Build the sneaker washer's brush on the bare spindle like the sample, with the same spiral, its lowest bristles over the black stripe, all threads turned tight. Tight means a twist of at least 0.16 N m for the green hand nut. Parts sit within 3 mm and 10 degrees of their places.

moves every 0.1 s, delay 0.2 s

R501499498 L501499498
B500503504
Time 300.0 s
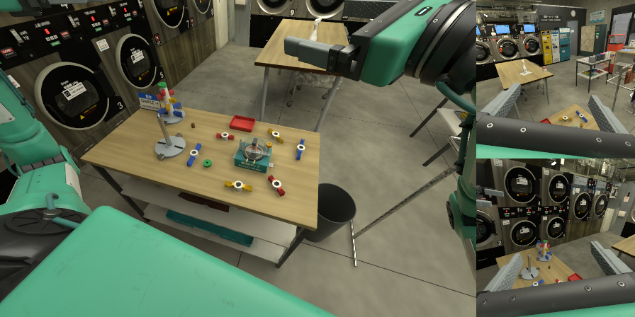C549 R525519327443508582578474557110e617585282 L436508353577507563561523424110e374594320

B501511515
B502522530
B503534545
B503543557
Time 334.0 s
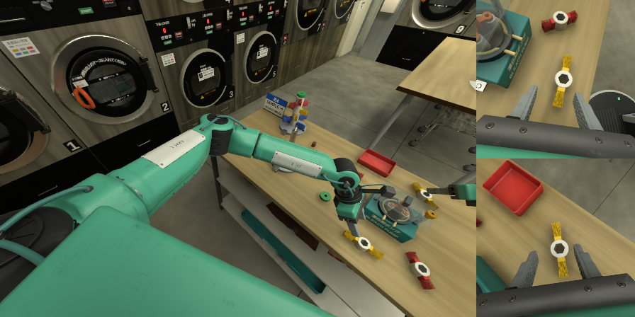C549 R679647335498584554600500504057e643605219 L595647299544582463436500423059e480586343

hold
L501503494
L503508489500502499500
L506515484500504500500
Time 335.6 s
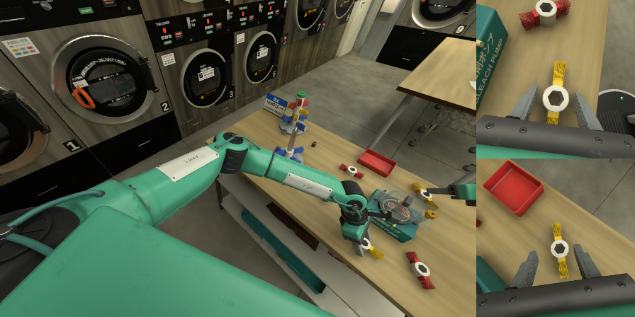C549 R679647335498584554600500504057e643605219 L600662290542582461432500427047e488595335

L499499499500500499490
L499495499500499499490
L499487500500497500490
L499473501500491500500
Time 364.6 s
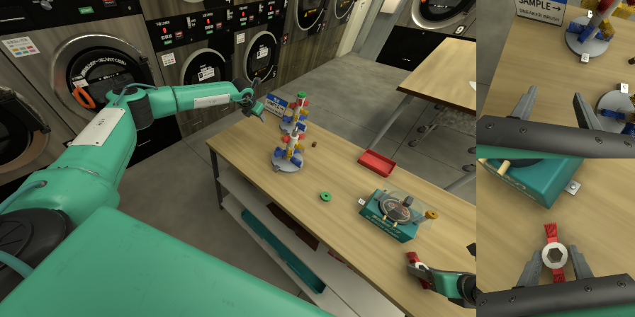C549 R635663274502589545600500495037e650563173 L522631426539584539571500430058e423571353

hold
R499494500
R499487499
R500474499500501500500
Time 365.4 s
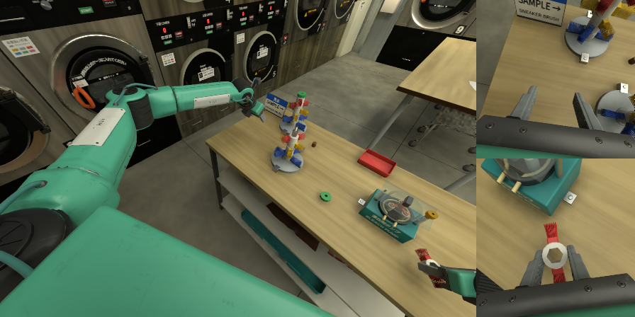C549 R634644275503589546600500492037e647558166 L522631426539584539571500430058e423571353

R485454531500503500500
R481465545500503500500
R480474553500503500500e520514560
R480480556500503500500e517512567
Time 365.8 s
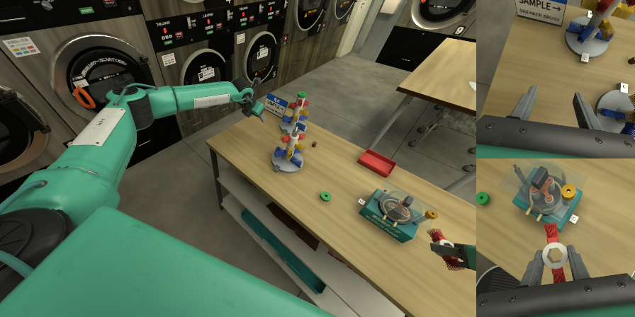C549 R629627289505589545599500488037e650560173 L522631426539584539571500430058e423571353

R480483557500503500500e513509570
R478487556500503500500e508509570
R477487556e503504570
R474489555501502500500
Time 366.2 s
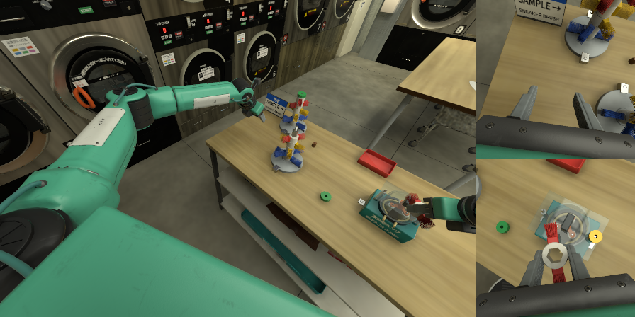C549 R621621310507589544599500484037e655565200 L522631426539584539571500430058e423571353

R471490554501502500500
R468491553501502500500
R465492550500502499500
R461492547500503499500
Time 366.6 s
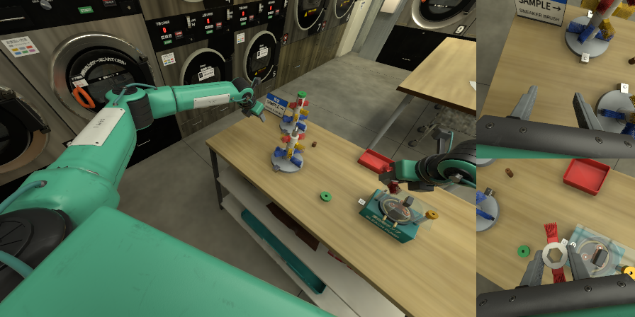C549 R610618333508589544598500481037e653566228 L522631426539584539571500430058e423571353

R458491545501503500500e475498563
R455490542501503500500
R452489538501503500500
R450490534500503500500
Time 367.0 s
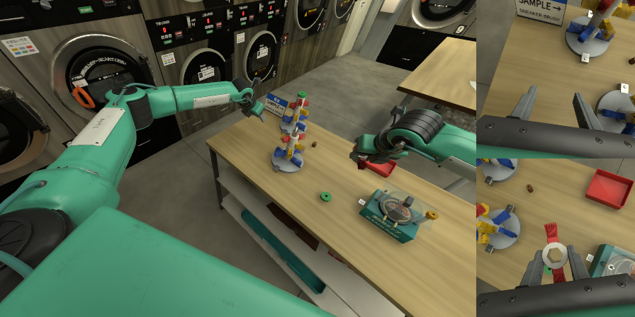C549 R591614354511589544597500476037e644566253 L522631426539584539571500430058e423571353

R449489532500503500500
R450489531501503500500e461494547
R454489531501503500500
R464491527
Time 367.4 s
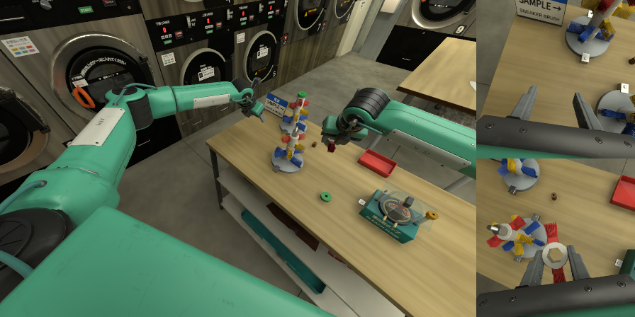C549 R573611367513589543596499473037e629564274 L522631426539584539571500430058e423571352

R476494520500501501500
R488496511
hold
hold
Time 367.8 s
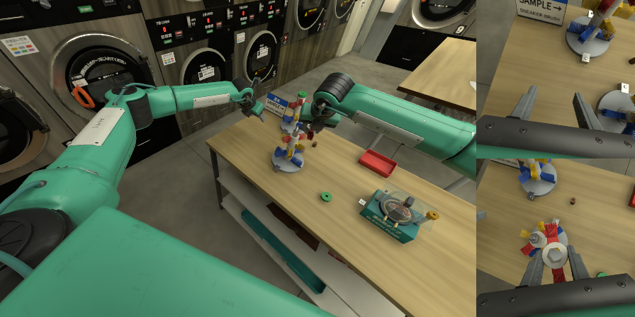C549 R561608376513589543596500471037e618562284 L522631425539584539571500430058e423571352

R501499498
hold
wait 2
R502500498
hold
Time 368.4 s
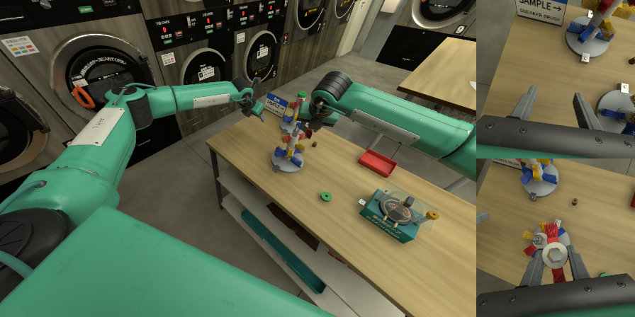C549 R561608376513589543596500471037e618562284 L522631426539584539571500430058e423571352

hold
hold
R497499505
R492499512
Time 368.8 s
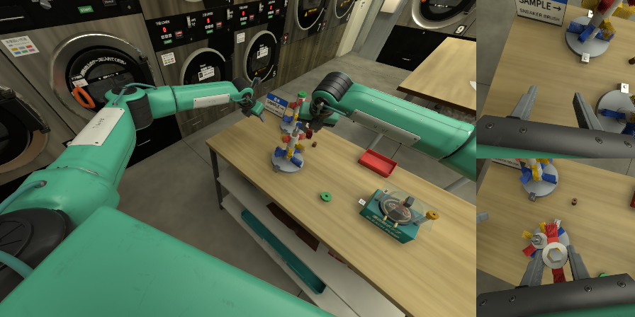C549 R562608376513589543596500471037e618563284 L522631426539584539571500430058e423571352

R486502521
R483507525
R487515519
R494521509
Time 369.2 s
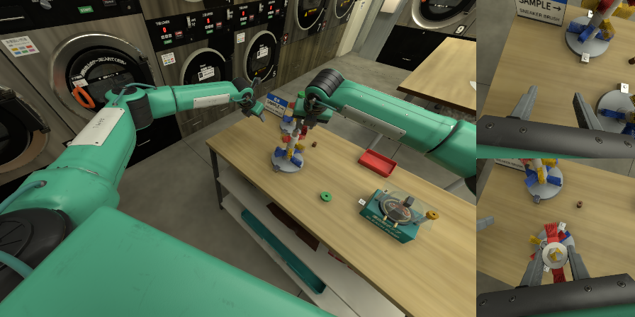C549 R556611385513589543596500471037e611563290 L522631426539584539571500430058e423571352

R499523501 L501498498
R501522499
R501518498
R501515498
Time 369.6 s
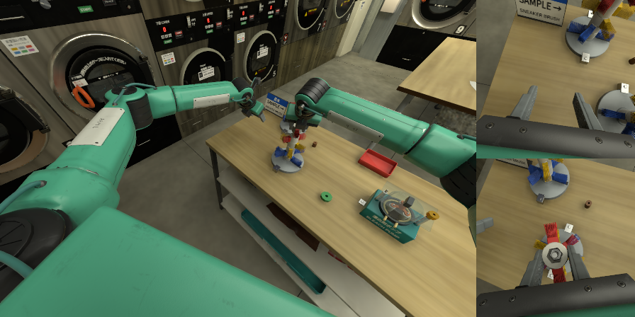C549 R555619387513589544596500471037e608568291 L522631425539584539571500430058e423571352

R501508498
hold
hold
hold
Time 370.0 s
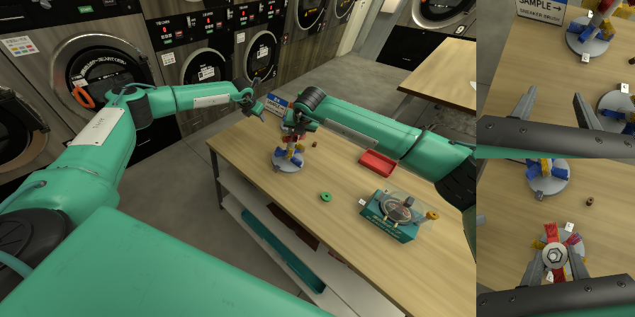C549 R555623387513589544596500471037e608570291 L522631426539584539571500430058e423571352

R501501498500501500525 L501499499500500500504
hold
R500500498500500500500
L500498498
R500494496 L500497494500499501500
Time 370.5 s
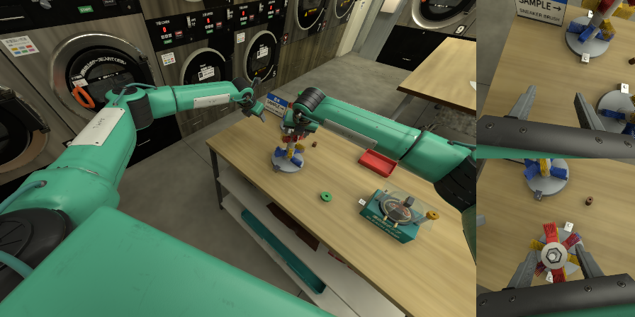C549 R555623387514589543595500470062e607570291 L522631426539584539571500430062e423571352

R499487493 L500494487499497501500
R498474489 L501490475498493502500
R496459484501499500500 L502484460496489503500
R505456486501497500500 L504481447494485504500
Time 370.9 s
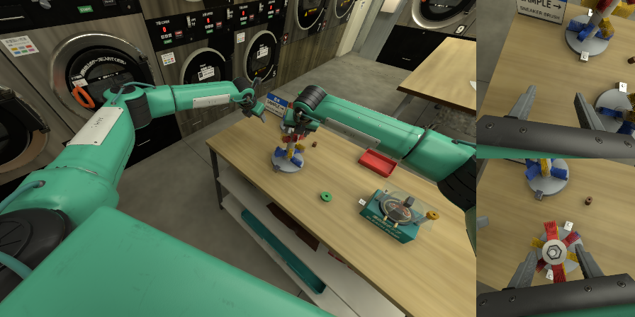C549 R555619384514589543596500470062e609568290 L522629421535585539574500433062e421569352

R524466494502494500500 L506480441493482505500
R544485504502493499500 L509483438492480505500e513486503
R556504510502493499500 L514486438492478504500e522487505
R560517513502494500500e523511480 L519491438491477504500
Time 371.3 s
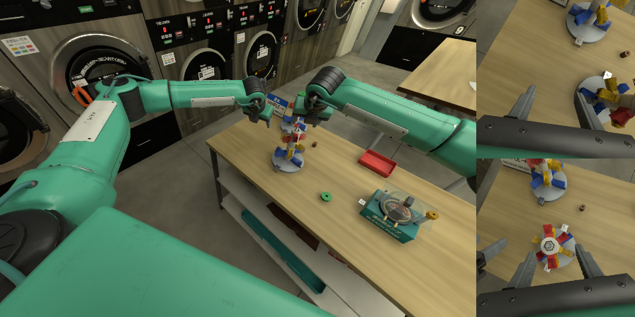C549 R563606383511588546597500477062e617562286 L524622399521590539588500453062e422564353

R561523514503494500500 L523496439490477504500
R560521515503494500500 L529498441489476502500
R558526513502494500500 L533507443489476501500
R558524514503494500500 L539513449489476501500
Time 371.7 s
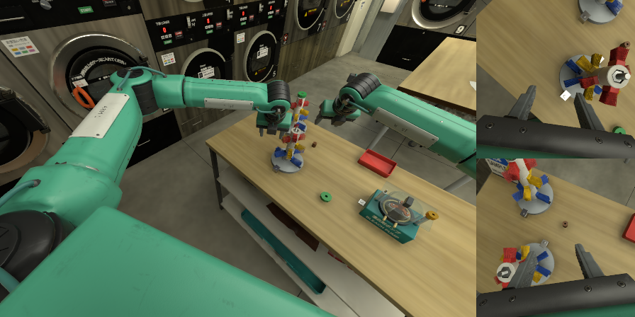C549 R591615389506586550599500487062e625567278 L534620371504595530599499490062e436561355

R558525514503494499500 L543518454490476500500
R557525514502495499500 L546522460491477499500
R553523514502495500500 L547526465491478498500
R543519511502496500500 L548528471492480498500
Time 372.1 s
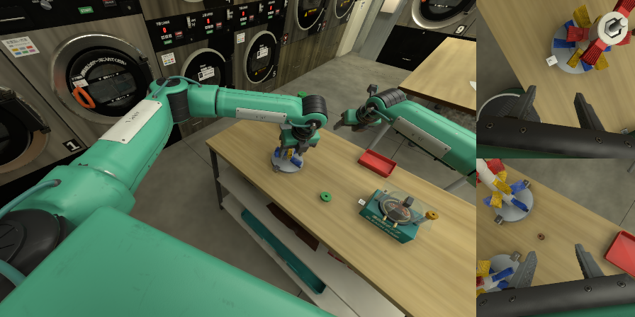C549 R612625395503585552600500495062e628573274 L550627355497598518598500519062e458568353

R530513507502497499500 L549530475492481497500
R516506504 L549531479493482496500
R505501501 L546531482494483496500
L538525486496486496500
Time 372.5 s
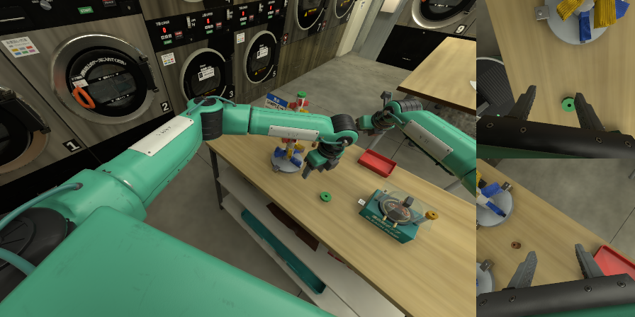C549 R626631398500584554600500499062e625577275 L570640344496600505589501546062e478578345

L526517490498490497500
L513509495499495498500
L504503498
hold
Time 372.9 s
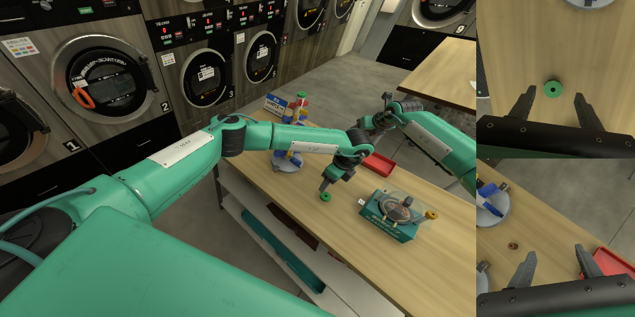C549 R626631399501584554600500499062e625577275 L583648339499600500580501559062e489584338

hold
hold
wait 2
R497498499 L498499500
hold
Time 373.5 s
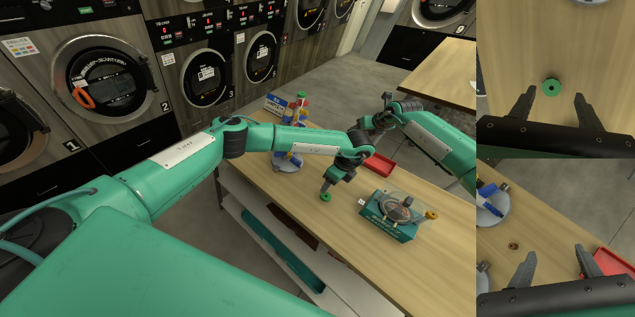C549 R626631399501584554600500499062e625577275 L583648339500600500581500559062e489584338

L498499500
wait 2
L499503496500497500500
L500508492500495500500
L501515489500495500500
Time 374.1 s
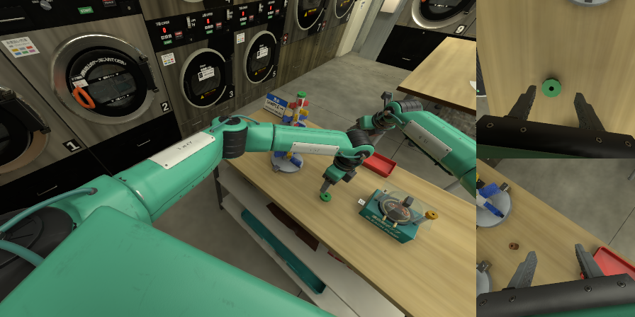C549 R626631399501584554600500499062e625577275 L583648340500600500580500559062e489584338

L501521490500496500500
L500524493500497500500
L499522497
L498518499
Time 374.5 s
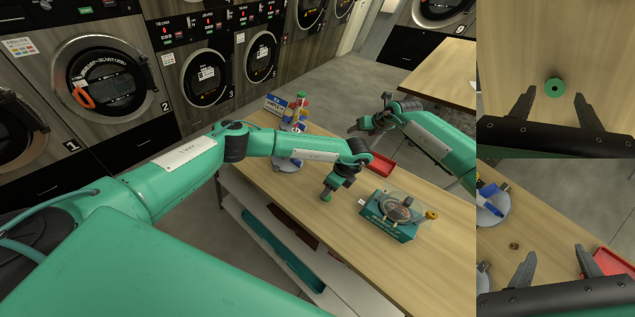C549 R626631399501584554600500499062e625577275 L583656336499600500576500565062e490589336

L498514500
L498507500
hold
hold
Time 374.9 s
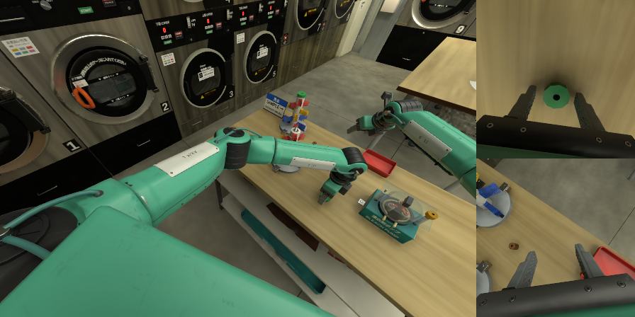C549 R626631399501584554600500499062e625577275 L583663336499600500576500565062e491592334

L499499499
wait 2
L499499500500500499460
L499499500500500499460
L498499500500500500460
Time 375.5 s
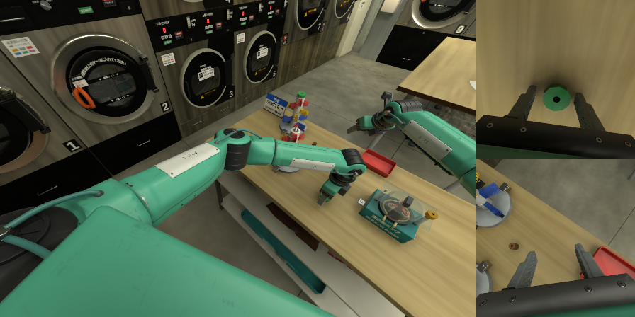C549 R626631399501584554600500499062e625577275 L583663336500600500576500565059e491592335

L498499499500500500460
hold
hold
L499495499
L499487499500498500500
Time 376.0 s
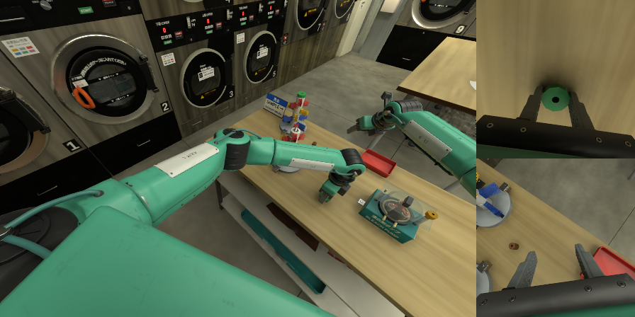C549 R626631399501584554600500499062e625577275 L583663336500600500576500565041e490592335

L499474500500495500500
L498459502500489500500
L495450510500484500500
L489450523500481500500
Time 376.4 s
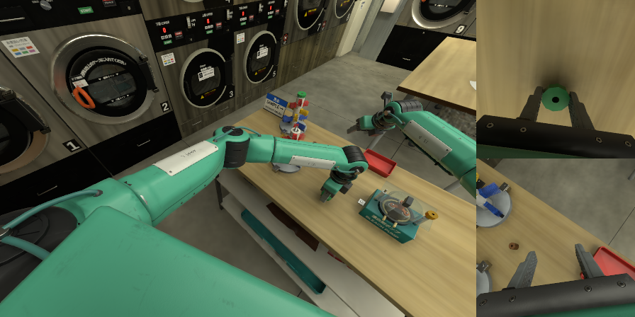C549 R626631399501584554600500499062e625577275 L583656336500600500572500569041e489588337

L484454536500479500500
L481458543499479500500
L480461546500479500500
L480463546500480500500
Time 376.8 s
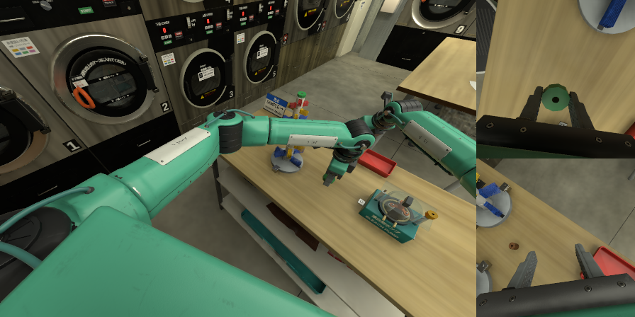C549 R626631399501584554600500499062e625577275 L578635349500600500547500588041e484578343

L479464546500480500500
L479465548500480500500
L479467547500481500500
L480469545501482500500
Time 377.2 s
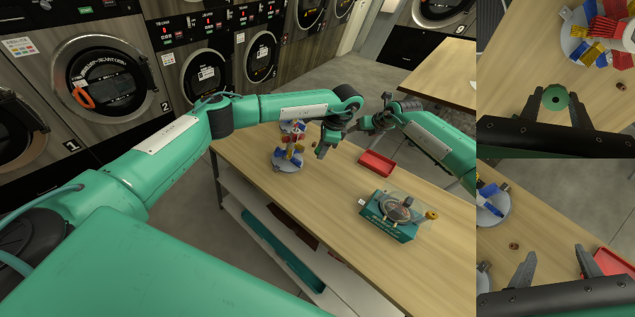C549 R626631399501584554600500499062e626577275 L570620369500600500519500598041e478570346

L483474536501485500500
L488482524500490500500
L493490513500495500500
hold
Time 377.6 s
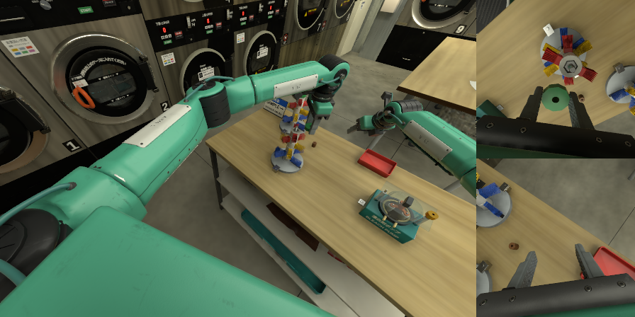C549 R626631399501584554600500499062e626577275 L564610383500600500499500600041e477563347

hold
hold
hold
hold
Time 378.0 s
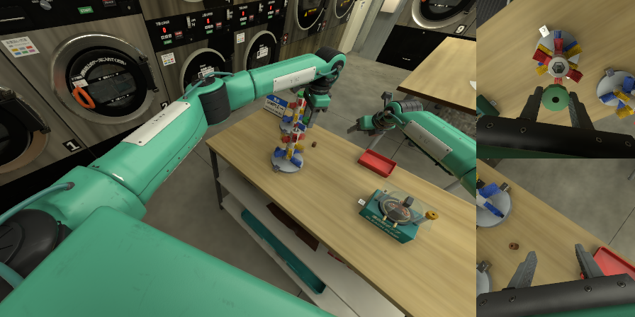C549 R626631399501584554600500499062e626577275 L563609386500600500497500600041e477563347

L499499498
hold
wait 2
L491500498
L484501498
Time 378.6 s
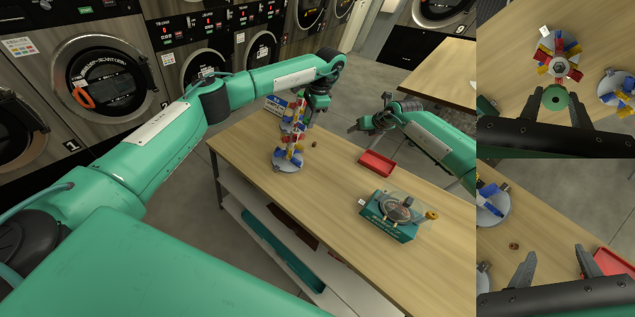C549 R626631399501584554600500499062e626577275 L563609385500600500497500600041e477563347

L477503498
L476505498
L483508498
L492510499
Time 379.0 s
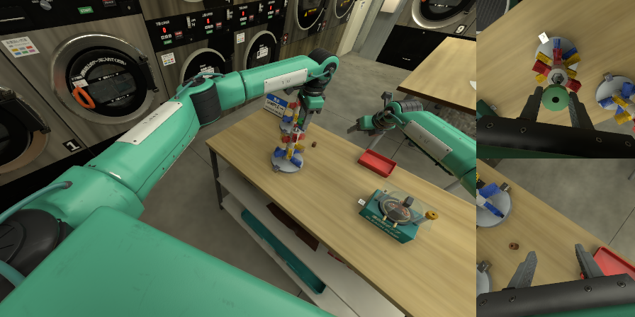C549 R626631399501584554600500499062e626577275 L555611385500600500497500600041e468565350

L498510499
L499511498
hold
hold
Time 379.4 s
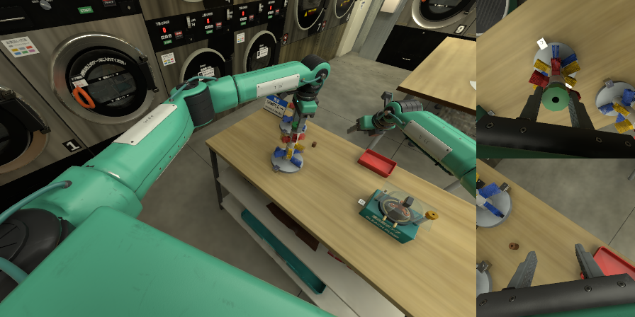C549 R626631399501584554600500499062e625577275 L554615385500600500497500600041e466567351

hold
L499502498500522500500
L499502498500545500500
L499502498500557500500
L499502498501558500500
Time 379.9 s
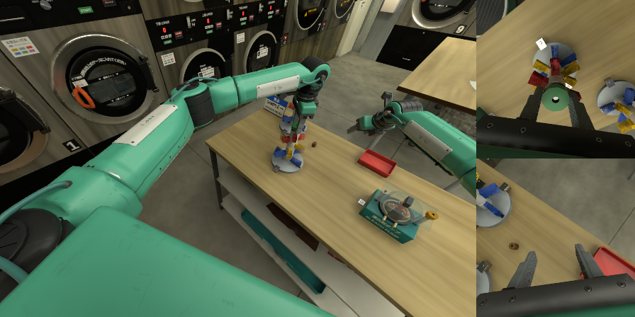C549 R626631399501584554600500499062e626577275 L554615385500600500516500599041e467567351

L499502498501558500500
L498502498501558500500
L498501498501558500500
L499501498501558500500
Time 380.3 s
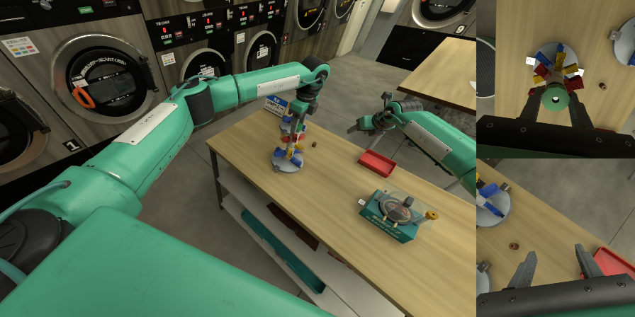C549 R626631399501584554600500499062e626577275 L554615385500600500588500547041e467565351

L499501498500558500500
L499501498500558500500
L499501498500558500500
L498501498500558500500
